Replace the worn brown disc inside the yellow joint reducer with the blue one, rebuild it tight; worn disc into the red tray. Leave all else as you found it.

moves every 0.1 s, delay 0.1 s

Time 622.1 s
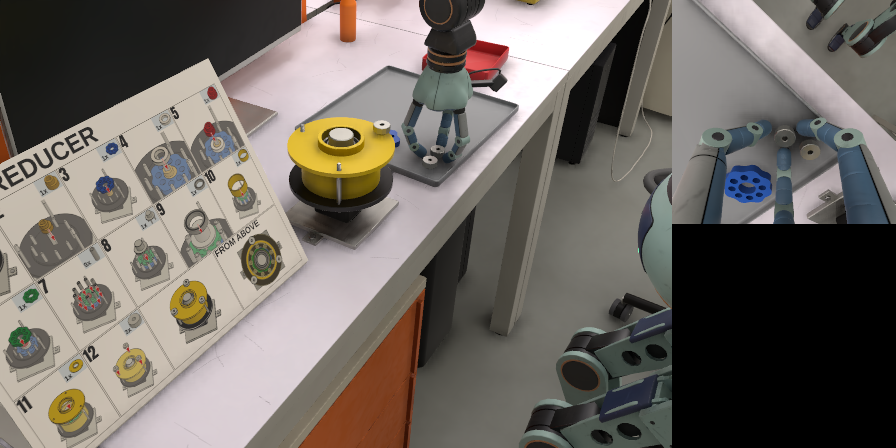C540 R542666505500600499461499408034t500475647i522513647m478513647e570524483

R496472495500521500500t500503499i497498499m504498499
R492474491500537500500t500506498i492496497m508495497
R490477488500549500500t500497502i504502502m496502502
R489479486500555500500
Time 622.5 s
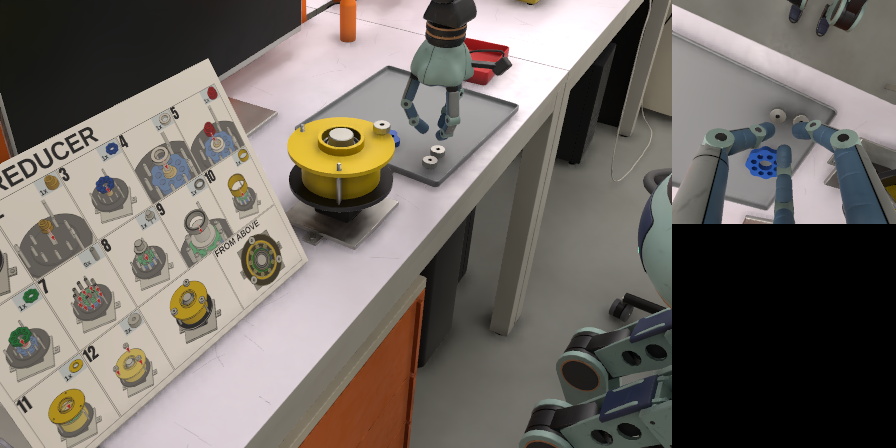C540 R539654502499600500429500430020t500481645i515509644m485509644e575517477

R488480486499557500500t500496502
R487480486499558500500
R488480486499559500500
R488480486499558500500
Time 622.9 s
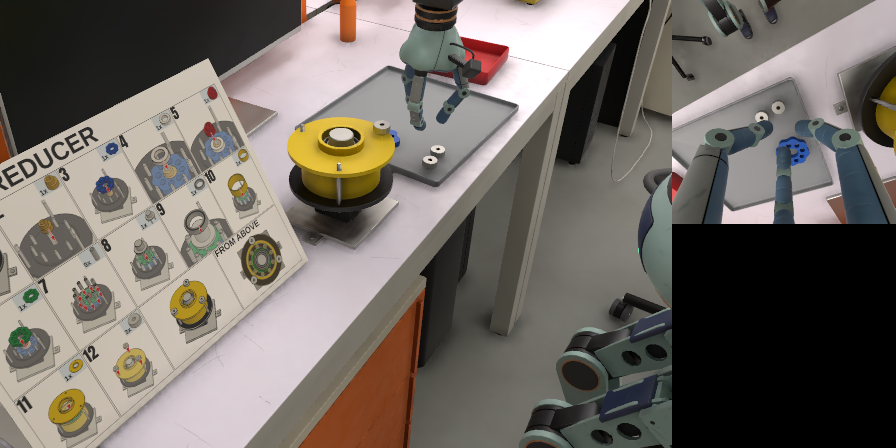C540 R534645496500600500400500508030t500477647i520511647m480512647e577512471

R488480486499558500500
R488481486500558500500
R488480486500558500500
R488480486499557500500
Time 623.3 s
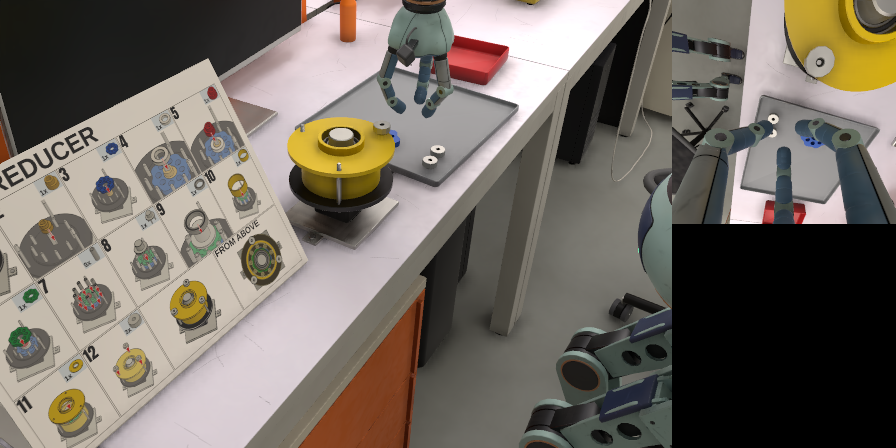C540 R529636490500600500442500581031t500477647i520511647m480512647e580508466

R488482486499558500500
R488485486500558500500
R488489486500559500500
R488492485500559500500
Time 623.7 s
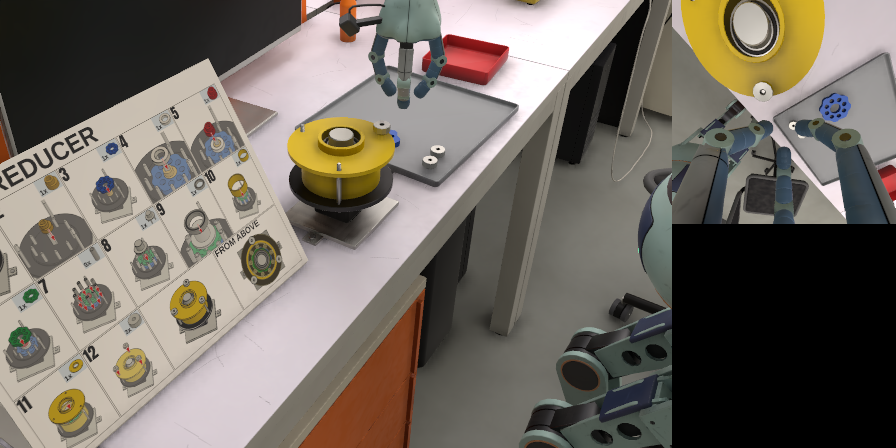C540 R524629484500600500524500597031t500477647i520511647m480512647e582506462

R488496485500558501500
R488499486500557501500
R489500487499556500500
R490502488499550500500
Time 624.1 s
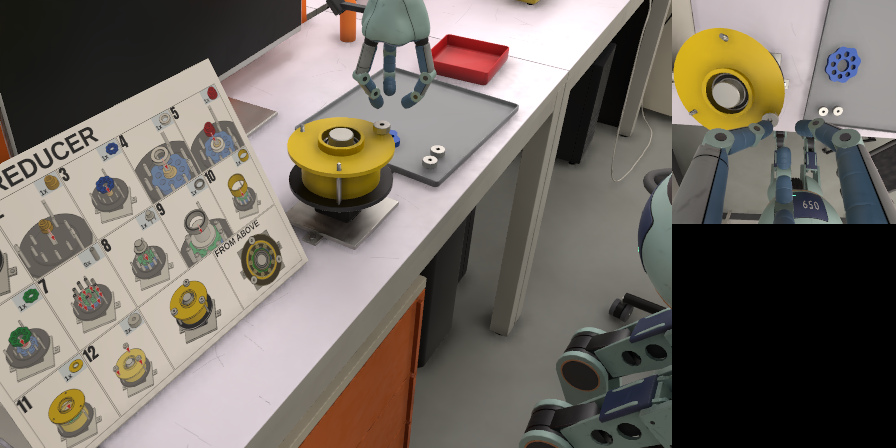C540 R519627477500600500590500544031t500477647i520511647m480512647e581506459

R493511491500534500500
R496519495500518500500
R498521499500508500500
R499518500
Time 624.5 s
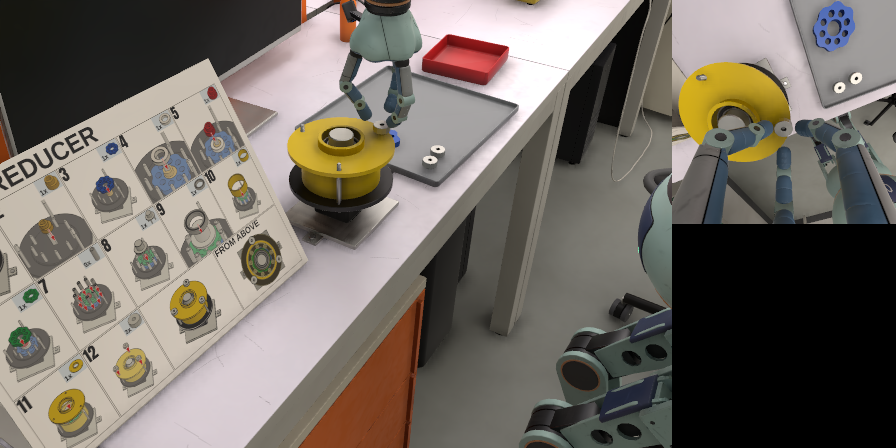C540 R516633474500600500600500501031t500477647i520511647m480512647e577508459

R500511500
hold
hold
hold
R500500500500499500500t500506500i495498500m505497500
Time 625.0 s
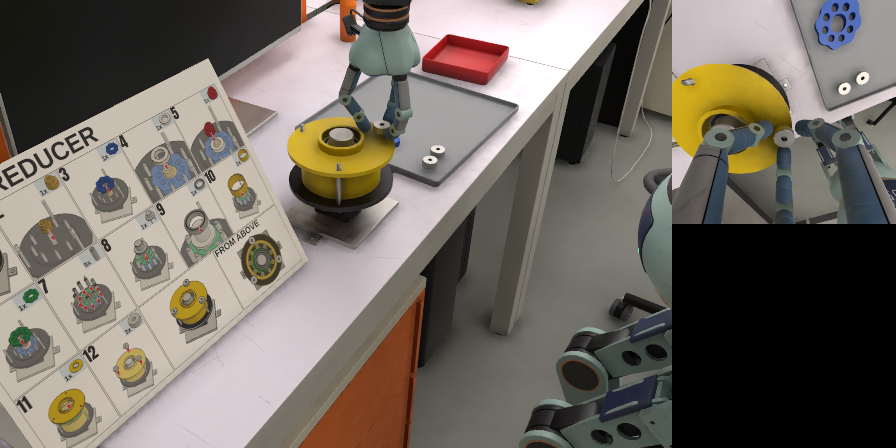C540 R516637474500600500600500501031t500477647i520511647m480512647e574510460

R500500500500498500500
R500500500500495500500t500506500i495498500
R500500500500491500500i495497500m505497500
R500500500500482500500t500503499i497498499m503498499
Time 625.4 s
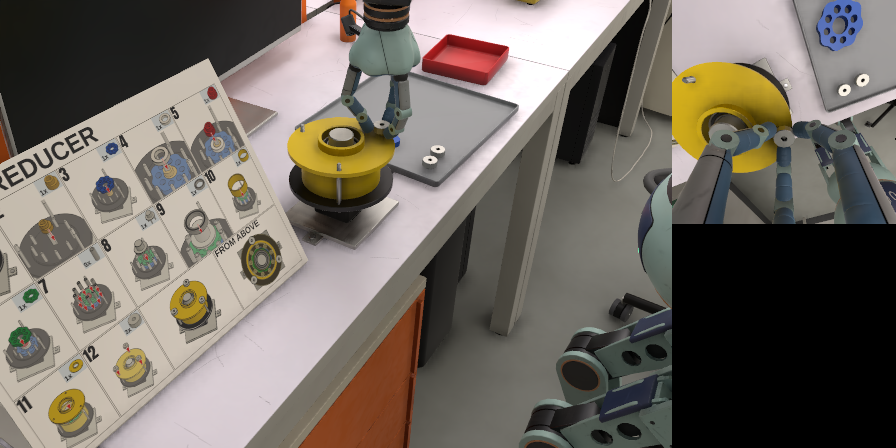C540 R516637474500600500600500505022t500482647i517510647m483509647e574510460

R501500500500471500500t500508496i491494495m510495495
R500500500500457500500t500513494i486491492m516492491
R500500500500447500500t500515493i484490491m517491490
R500499500500443500500t500514493i485491491
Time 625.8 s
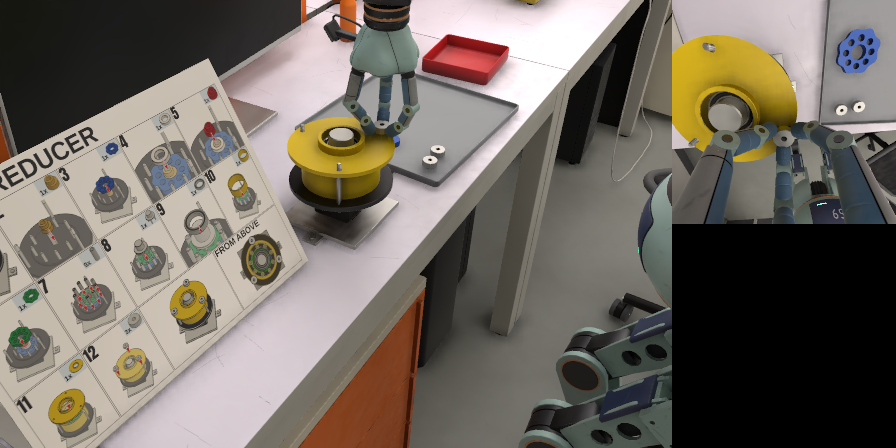C540 R516637474500600500589500546019t500483647i515509646m484508647e574510460

R501499500500442500500
R501499500500441500500
R501499500500441500500
R500499501500442500500
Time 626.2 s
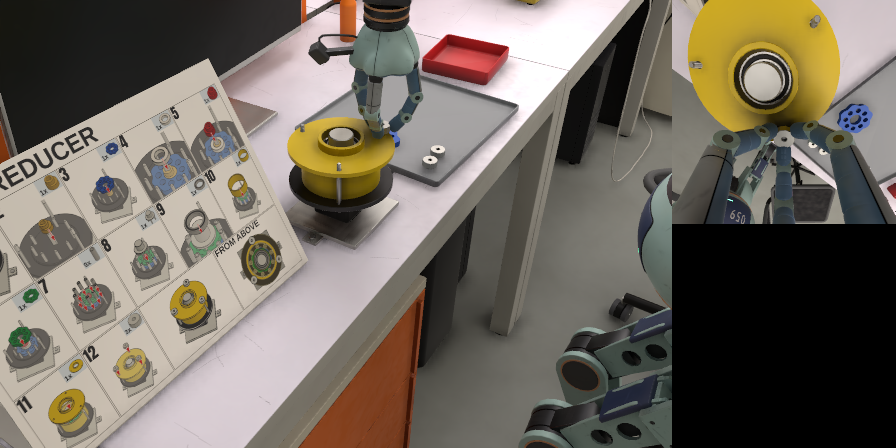C540 R516637474500600500511500599018t500483647i515508646m485508647e574510460

R500499501500442500500
R500499501500441500500
R500499501500441500500
R500499501500442500500
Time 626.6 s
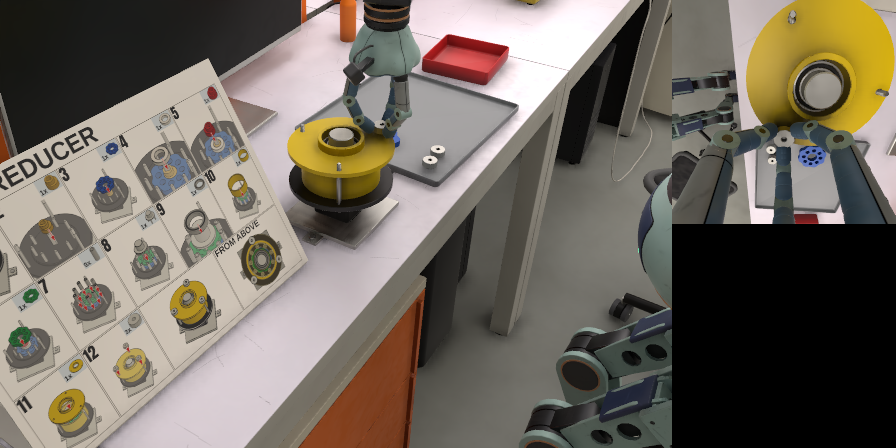C540 R516637474500600500439500579018t500483647i515508646m485508647e574510460

R500499501500442500500
R500499501500442500500
R500499501500442500500
R500499500500442500500
